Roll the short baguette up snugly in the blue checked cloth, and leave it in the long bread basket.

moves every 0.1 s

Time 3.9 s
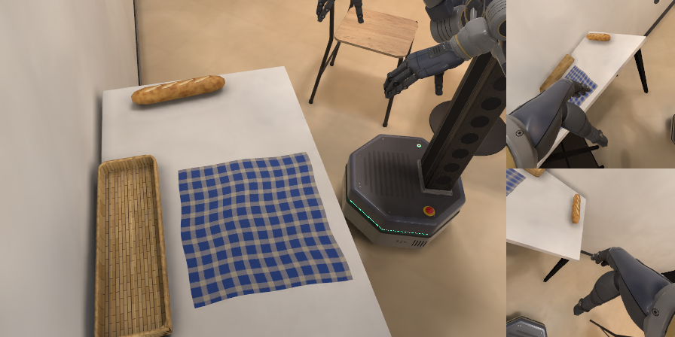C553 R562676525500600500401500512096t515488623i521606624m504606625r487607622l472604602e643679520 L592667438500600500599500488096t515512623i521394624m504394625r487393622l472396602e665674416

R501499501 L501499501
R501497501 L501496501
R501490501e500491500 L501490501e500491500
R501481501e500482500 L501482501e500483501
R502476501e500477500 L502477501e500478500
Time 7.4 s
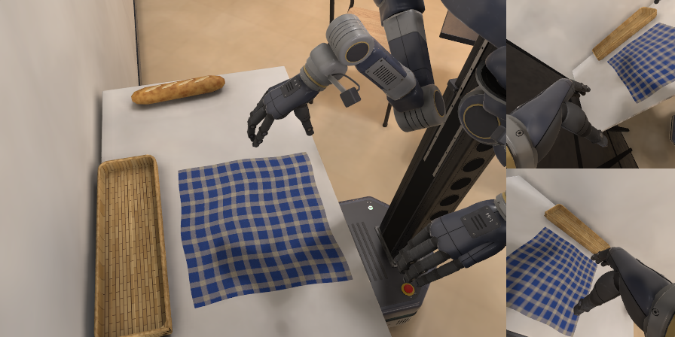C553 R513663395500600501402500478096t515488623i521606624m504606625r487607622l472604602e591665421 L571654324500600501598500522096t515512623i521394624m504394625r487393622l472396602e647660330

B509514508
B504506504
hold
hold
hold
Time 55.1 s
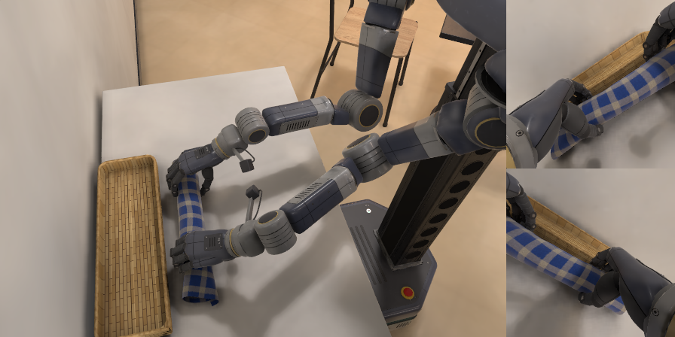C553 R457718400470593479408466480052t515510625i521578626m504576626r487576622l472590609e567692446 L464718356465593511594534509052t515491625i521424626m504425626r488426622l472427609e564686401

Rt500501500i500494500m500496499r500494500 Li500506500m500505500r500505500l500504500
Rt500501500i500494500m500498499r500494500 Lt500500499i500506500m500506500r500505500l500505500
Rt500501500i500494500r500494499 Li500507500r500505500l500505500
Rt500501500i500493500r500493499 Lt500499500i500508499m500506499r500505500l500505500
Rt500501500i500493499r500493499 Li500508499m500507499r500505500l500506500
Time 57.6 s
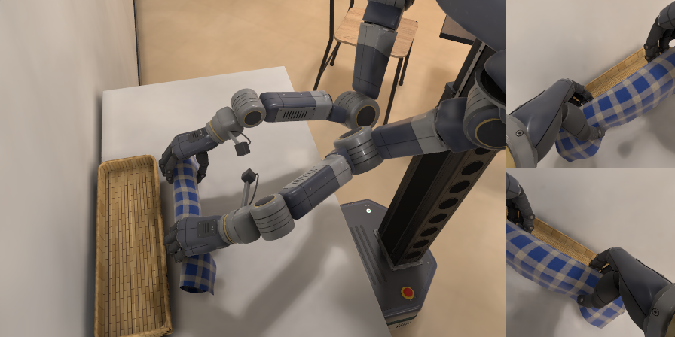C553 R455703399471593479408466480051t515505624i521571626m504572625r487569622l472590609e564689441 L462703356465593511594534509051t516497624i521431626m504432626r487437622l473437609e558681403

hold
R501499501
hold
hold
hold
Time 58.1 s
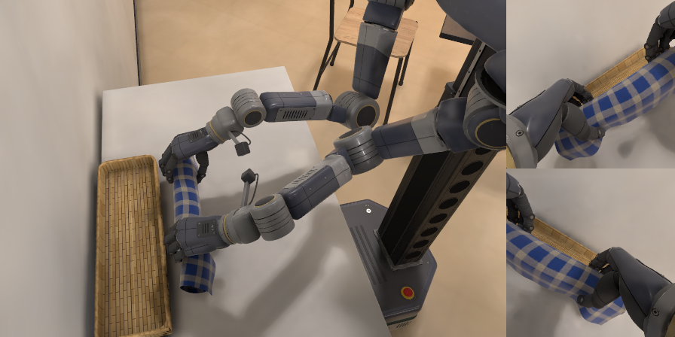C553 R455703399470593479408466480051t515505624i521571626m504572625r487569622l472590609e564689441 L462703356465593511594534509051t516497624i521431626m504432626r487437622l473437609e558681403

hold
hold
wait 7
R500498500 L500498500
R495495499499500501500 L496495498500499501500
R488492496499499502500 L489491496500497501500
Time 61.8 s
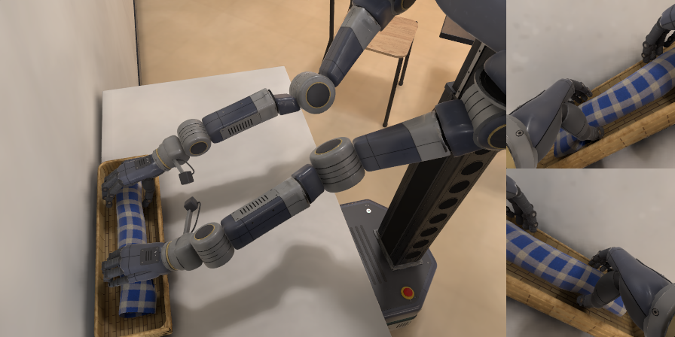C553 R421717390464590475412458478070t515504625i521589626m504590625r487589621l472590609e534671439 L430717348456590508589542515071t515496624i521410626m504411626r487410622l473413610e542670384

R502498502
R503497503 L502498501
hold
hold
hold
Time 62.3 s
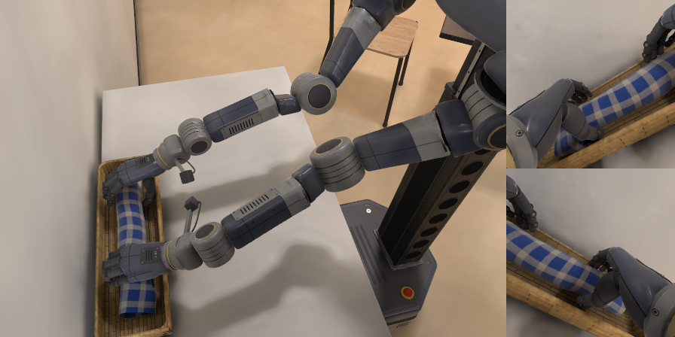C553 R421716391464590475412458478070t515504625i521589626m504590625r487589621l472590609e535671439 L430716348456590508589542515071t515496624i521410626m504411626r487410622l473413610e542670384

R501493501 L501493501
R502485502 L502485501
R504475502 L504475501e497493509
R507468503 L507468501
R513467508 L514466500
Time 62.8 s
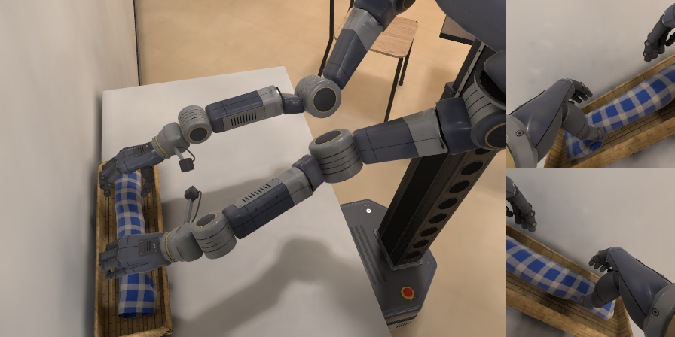C553 R422706391463590475412458478070t515504625i521589626m504590625r487589621l472590609e537672438 L432707348456590508589542515071t515496624i521411626m504411626r487410622l473413610e542668388

R521471513t500495500i500505500m500505500r500506500l500506498 L524470498t500503500i500496500m500496500r500496500l500493498
R531476520t500487499i500513499m500513500r500513500l500511495 L536476495t500512500i500488500m500487500r500487500l500490496
R540480525t500485498i500513499m500516500r500516500l501509496e531524505 L546481493t500515499i500485499m500484500r500484500l500487494e515514515
R544483528l500507496e533524509 L552484493e517515514
R544485529i500505499l499507496 L553485492i500496499e517515509
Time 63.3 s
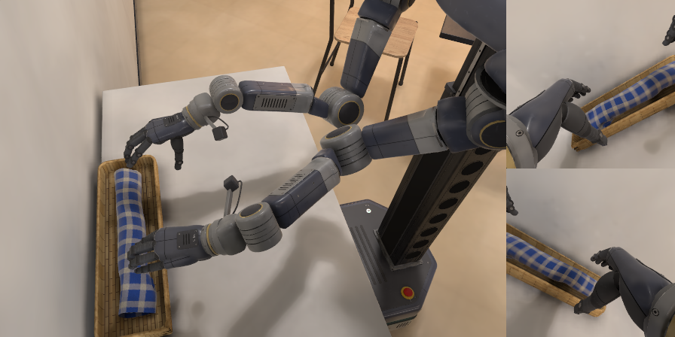C553 R442693404463589475412458478096t515489623i521604625m504606626r487606622l473599605e553684440 L455693344456589508589543515096t515511623i521396625m504395626r487394622l474403606e549675397

R543486528 L550486492l499494497e515514505
R539488526 L546487493500500499500l498494497e512512503
R529491520 L535491495l498494497e508508500
R519494513 L522494497
R509498507 L511497498
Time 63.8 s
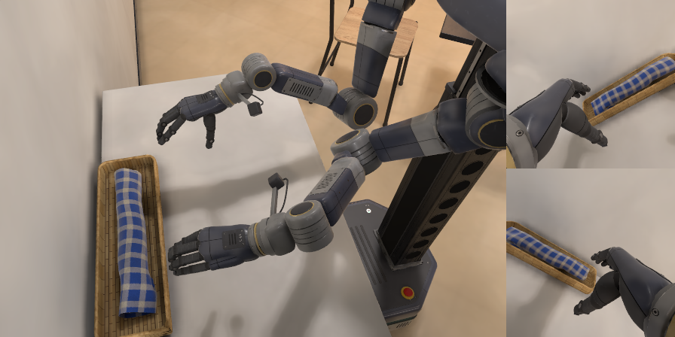C553 R458687414463590475412458478096t515488623i521606624m504606625r487607622l473601604e564693448 L474687341456590508589542515096t515512623i521394624m504394626r487394622l472396602e556681400

hold
hold
hold
R501499501
hold
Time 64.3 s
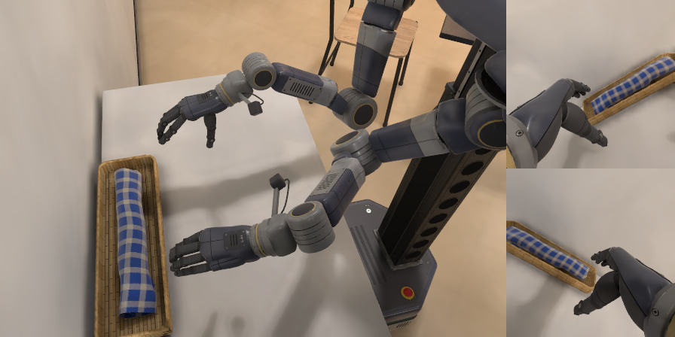C553 R458687415464590475412458478096t515488623i521606624m504606625r487607622l473601604e565693448 L474687341457590508590542515096t515512623i521394624m504394626r487394622l472395602e556681399

hold
R501500500
hold
hold
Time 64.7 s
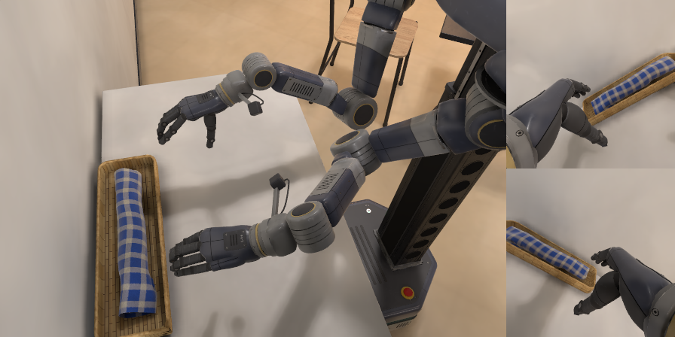C553 R458688414464590475412458478096t515488623i521606624m504606625r487607622l473601604e565693448 L474687341457590508590542515096t515512623i521394624m504394626r487394622l472395602e556681399

hold
hold
hold
hold
hold
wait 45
done
